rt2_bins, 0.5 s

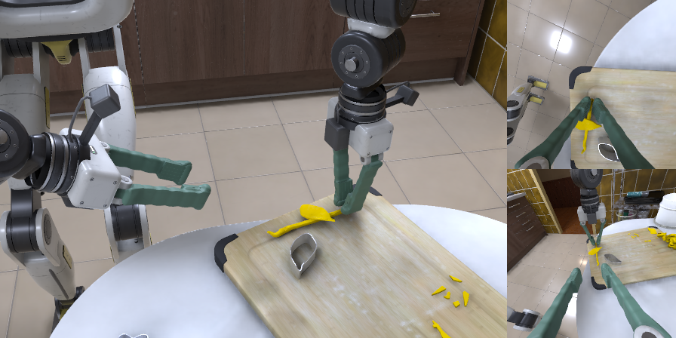R 547 221 902, -28 82 -50, 95 32 0, 40. L 491 466 789, 0 0 -100, 97 24 0, 5. Camera 1139 188 1374, -78 16 -61, 19 98 1

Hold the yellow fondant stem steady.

0 128 128 128 128 128 128 172 127 134 123 128 128 126 240
